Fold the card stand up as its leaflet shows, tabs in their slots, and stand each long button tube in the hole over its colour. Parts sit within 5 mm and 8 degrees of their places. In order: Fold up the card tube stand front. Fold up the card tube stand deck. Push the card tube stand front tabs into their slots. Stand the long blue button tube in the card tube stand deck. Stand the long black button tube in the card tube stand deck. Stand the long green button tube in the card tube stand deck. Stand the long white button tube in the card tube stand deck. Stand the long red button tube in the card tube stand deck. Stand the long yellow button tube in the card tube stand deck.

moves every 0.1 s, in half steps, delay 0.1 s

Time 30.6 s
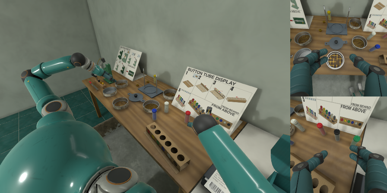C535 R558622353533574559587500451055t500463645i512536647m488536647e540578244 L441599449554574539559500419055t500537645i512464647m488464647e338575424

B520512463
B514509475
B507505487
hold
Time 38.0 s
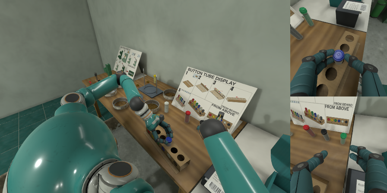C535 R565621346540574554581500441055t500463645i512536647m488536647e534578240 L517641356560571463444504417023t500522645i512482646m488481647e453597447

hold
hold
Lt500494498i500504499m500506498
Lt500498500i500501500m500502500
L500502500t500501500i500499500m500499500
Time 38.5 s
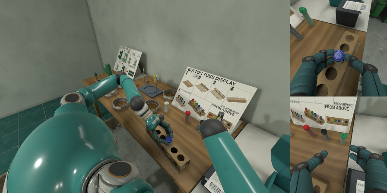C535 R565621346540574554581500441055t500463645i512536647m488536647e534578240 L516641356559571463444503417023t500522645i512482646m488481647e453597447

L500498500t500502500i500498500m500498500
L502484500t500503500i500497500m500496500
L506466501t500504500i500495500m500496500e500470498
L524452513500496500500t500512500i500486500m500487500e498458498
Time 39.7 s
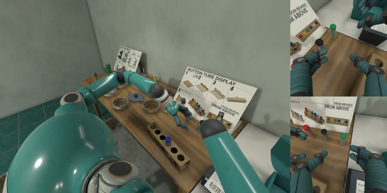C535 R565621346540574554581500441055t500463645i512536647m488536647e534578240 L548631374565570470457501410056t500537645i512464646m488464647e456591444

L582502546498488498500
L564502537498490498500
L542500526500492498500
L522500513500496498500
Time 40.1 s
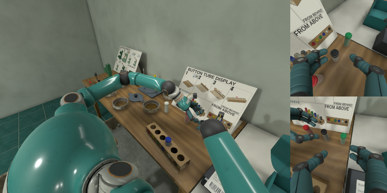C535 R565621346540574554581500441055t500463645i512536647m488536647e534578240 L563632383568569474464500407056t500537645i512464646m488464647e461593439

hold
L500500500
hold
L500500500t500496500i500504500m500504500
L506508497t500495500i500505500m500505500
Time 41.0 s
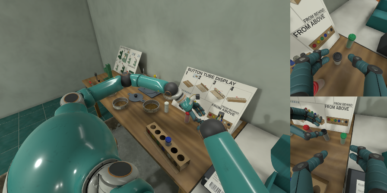C535 R565621346540574554581500441055t500463645i512536647m488536647e534578240 L567635383568568475465500406046t500532645i512469646m488469647e463595436

L506532499t500495500i500505500m500506500
L502524500t500495500i500505500m500506500
L500514500t500495500m500506500
L500506500t500495500i500505500m500506500
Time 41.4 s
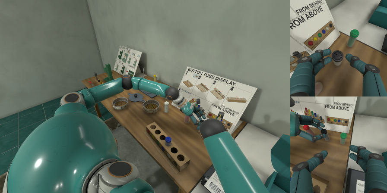C535 R565621346540574554581500441055t500463645i512536647m488536647e534578240 L568641383568568475465500406035t500527645i512473646m488475647e464599436

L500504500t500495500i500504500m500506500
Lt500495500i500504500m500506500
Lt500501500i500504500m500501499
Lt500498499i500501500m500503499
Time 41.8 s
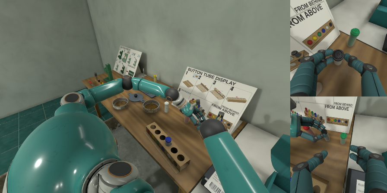C535 R565621346540574554581500441055t500463645i512536647m488536647e534578240 L568642383569568475465500406025t500522646i512479647m488480647e464600436

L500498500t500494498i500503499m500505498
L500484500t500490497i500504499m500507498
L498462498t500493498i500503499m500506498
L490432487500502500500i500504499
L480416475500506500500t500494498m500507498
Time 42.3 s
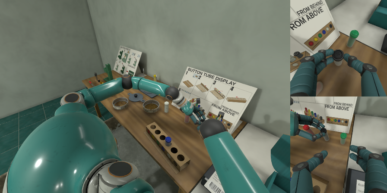C535 R565622346540574554581500441055t500463645i512536647m488536647e534578240 L568639383568568475465500406023t500520645i512480646m488481647e464598436

L461430453502510502500
L443456434502514502500
L434480423502516500500t500493497i500505498e491474505
L433492421502516500500t500492497i500506498m500507498
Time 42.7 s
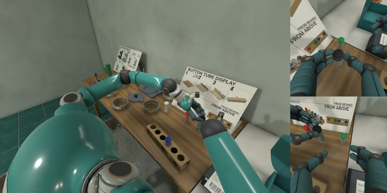C535 R565621346540574554581500441055t500463645i512536647m488536647e534578240 L560625373566569471459501409022t500520645i512480646m488481647e463590436

L431498419500516502500
L431502417500516502500
L431500419502518502500
L433500419502518502500
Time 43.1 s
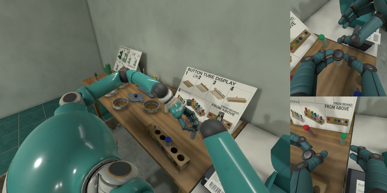C535 R565622346540574554581500441055t500463645i512536647m488536647e534577240 L545624356562570464449501414022t500520645i512480646m488481647e463587436

L433502419502516502500
L438508424500516502500e515490480
L458518450500512500500
L480528477
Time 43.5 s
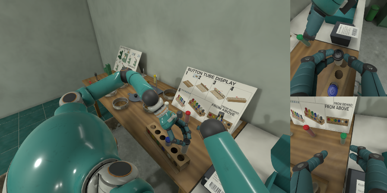C535 R565622346540574554581500441055t500463645i512536647m488536647e534577240 L531624339557571458439502421022t500520645i512480646m488481647e466585431

L493522493
hold
hold
hold
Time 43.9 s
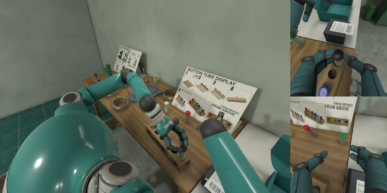C535 R565621346540574554581500441055t500463645i512536647m488536647e534578240 L528628336556570456437502423022t500520645i512480646m488481647e467587430

L501500506500500498500
L501502510
L499510508500500498500
L499520504
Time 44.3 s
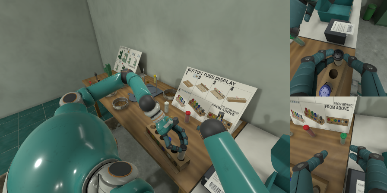C535 R565621346540574554581500441055t500463645i512536647m488536647e534578240 L528629337557570456437503423022t500520645i512480646m488481647e467587431

L500532500
L500542500
L500546500
L500542500
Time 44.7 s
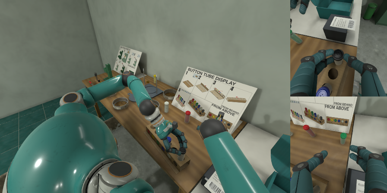C535 R565621346540574554581500441055t500463645i512536647m488536647e534578240 L528636337557570456437503423022t500520645i512480646m488481647e467592432

L500530500
L500516500
hold
L500502500
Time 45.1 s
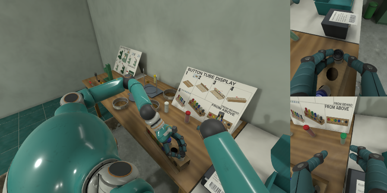C535 R565621346540574554581500441055t500463645i512536647m488536647e534578240 L528641337557569456437503423022t500520645i512480646m488481647e467597432

hold
hold
R499492492 L502500500t500496499i500503499m500504499
R497482480500502500500 Lt500501500i500501500m500501500
R496470460500504500500 L500498500t500502500i500498500m500498500
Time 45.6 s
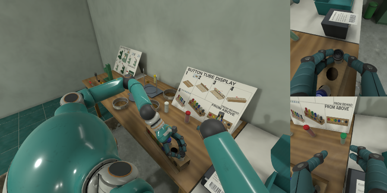C535 R565621346540574554581500441055t500463645i512536647m488536647e533577239 L528641337557570456437503423022t500520645i512480646m488481647e467597432

R494468444500506500500 L498494500t500503500i500497500m500497500
R490474435500508500500 L496480501t500503500i500495500m500495500
R490484433500508500500 L490460501t500507500i500492500m500491500
R494492444500506500500 L482430503t500513500i500487500m500485500e489446508
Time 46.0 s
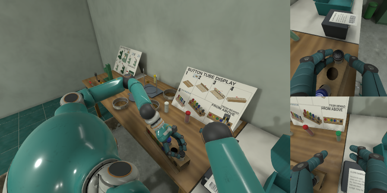C535 R564615334542574552578500437055t500463645i512536647m488536647e522571231 L528639337557570456437503423028t500523645i512477646m488479647e467595432

R496496462500504500500 L477404506t500512500e485430506
R497500482e478494491 L475392506e479426507
Re497504496 L473392506e477428506
L472390504e474430504
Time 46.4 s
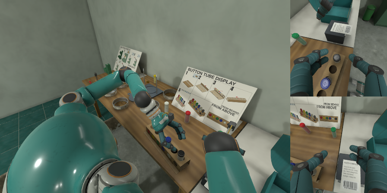C535 R563614326544574551576500435055t500463645i512536647m488536647e511567226 L524624338557569456437503423051t500535645i512466646m488466647e464582434

L479390507
L503400520500498500500
L531414534498494500500
L565444543498490500500
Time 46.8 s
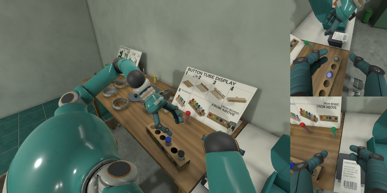C535 R563614326544574551576500435055t500463645i512536647m488536647e512568226 L520598341557570457437504422055t500537645i512465646m488464647e459569434

L588474549498488498500
L599494552498488498500
L601500553496486499500
L599502552496486499500
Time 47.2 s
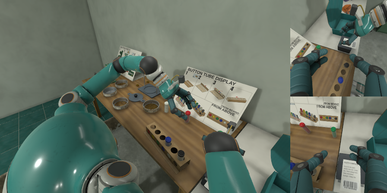C535 R563614326544574551576500435055t500463645i512536647m488536647e512568226 L537590351561569460444502417055t500537645i512465646m488464647e460570433

L599502550498488498500
L598514546498488498500
L595530542498488498500
L581558530500492498500
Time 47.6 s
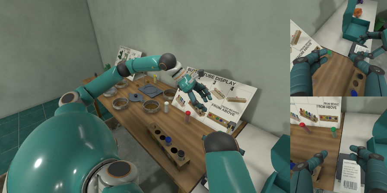C535 R563614326544574551576500435055t500463645i512536647m488536647e512568226 L559592362564568464451500413055t500537645i512465646m488464647e466574427

L565582516500494498500
L549600503e522548485
L538606496
L531606493
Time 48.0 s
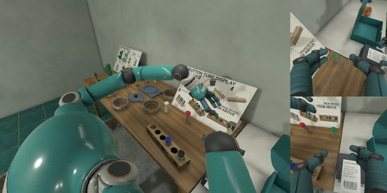C535 R563614326544574551576500435055t500463645i512536647m488536647e512568226 L574608366566567467455500411055t500537645i512465646m488464647e472583422

L529602494
L523580494
L516554496
L508524499
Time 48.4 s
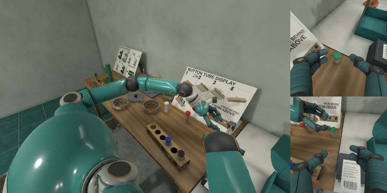C535 R563614326544574551576500435055t500463645i512536647m488536647e512568226 L580629364566567467455500411055t500537645i512465646m488464647e475594419

hold
L500500500
hold
L502502500t500496500i500504500m500504500
L508508497t500495500i500505500m500505500
